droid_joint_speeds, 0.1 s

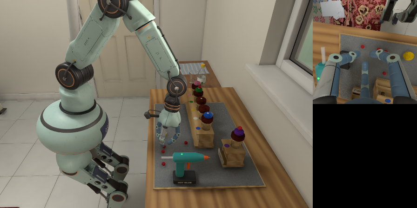R joints 22 26 114 -16 40 -75, 343 -209 874, -20 -16 -97, 38 89 -23, 26, tips 0 -21 146, 19 11 146, -18 10 146. Torso joints 259. Base. Camera 305 -843 1487, 1 83 -56, 100 -3 -3

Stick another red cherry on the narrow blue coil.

[0.54, 0.35, 0.13, 1.59, -0.78, -1.46, 0.85, 0.000, 0.035, -0.008, -0.047, -0.019, -0.018, 0.049, -0.018, -0.018, 0.000, 0.000, 0.000, 0.00]
